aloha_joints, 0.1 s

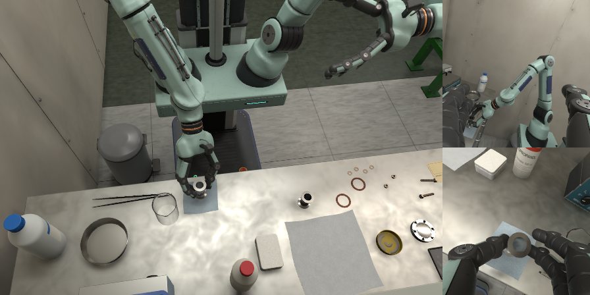R joints -29 18 -10 137 -112 26 171, 551 -123 981, 60 5 -80, 37 -90 22, 30, tips 0 -22 177, 15 37 178, -15 24 180. L joints 17 0 0 98 14 132 -38, 419 186 1413, -6 -100 -7, -91 2 42, 152, tips 0 92 177, 15 -91 178, -15 -91 178. Torso joints 495. Camera 955 -142 1876, -51 9 -86, 14 99 2
[0.293, -0.009, 0.007, 1.713, 0.244, 2.308, -0.663, 1.00, 0.000, 0.092, 0.177, 0.015, -0.091, 0.178, -0.015, -0.091, 0.178, -0.506, 0.320, -0.176, 2.389, -1.960, 0.461, 2.985, 0.19, 0.000, -0.022, 0.177, 0.015, 0.037, 0.178, -0.015, 0.024, 0.180, 0.495]

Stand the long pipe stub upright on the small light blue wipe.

[0.293, -0.008, 0.008, 1.712, 0.244, 2.309, -0.662, 1.00, 0.000, 0.092, 0.177, 0.015, -0.091, 0.178, -0.015, -0.091, 0.178, -0.326, 0.329, 0.014, 2.402, -2.049, 0.528, 3.019, 0.10, 0.000, -0.017, 0.176, 0.015, 0.037, 0.178, -0.015, 0.018, 0.178, 0.494]
